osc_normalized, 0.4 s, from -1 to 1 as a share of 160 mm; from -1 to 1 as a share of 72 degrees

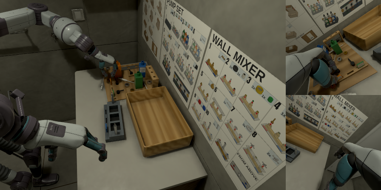R 612 -354 1210, 1 0 -100, 100 0 1, 119, tips 21 -14 152, 30 130 154, 6 130 154. L 668 338 987, 0 -1 -100, -99 -17 0, 19, tips 21 -39 153, 33 -78 154, 9 -78 154. Camera 765 -637 1711, 10 72 -69, 99 -11 2

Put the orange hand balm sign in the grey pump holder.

[0.000, 0.000, 0.000, 0.000, 0.000, 0.000, -1.00, 0.000, 0.000, 0.000, 0.000, 0.000, 0.000, 0.000, 0.000, 0.000, 0.000, 0.011, -0.096, 0.000, 0.000, 0.000, 0.69, 0.000, 0.000, 0.000, 0.000, 0.000, 0.000, 0.000, 0.000, 0.000]
